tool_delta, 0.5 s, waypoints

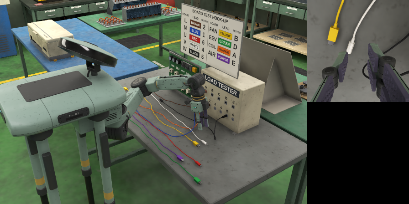R 237 953 1451, 15 98 -11, 61 0 79, 30. Base. Camera 1900, -1 49 87, 100 2 0

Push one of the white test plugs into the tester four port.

R487487534507499538500 B500500500
